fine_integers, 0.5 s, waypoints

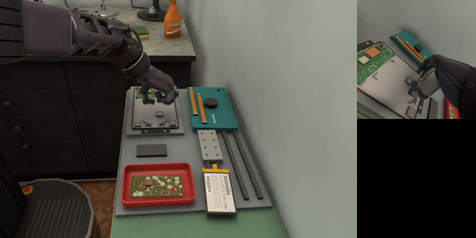R 540 -100 935, 0 0 -100, 100 3 -1, 12, tips 14 22 90, 14 57 91, 5 37 62, -8 34 56, -18 33 50. Base. Camera 520 -646 1317, 10 78 -61, 99 -9 5
54039,-10017,93478,-21851,-22538,74,1214,1406,2209,9030,1431,5704,9122,516,3662,6201,-794,3384,5551,-1827,3279,5025,0,0,0

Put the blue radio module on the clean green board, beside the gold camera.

54218,-10244,90227,-23379,-20933,102,1193,1414,2188,9032,1432,5642,9115,515,3665,6213,-793,3385,5558,-1818,3280,5035,-16,17,-2
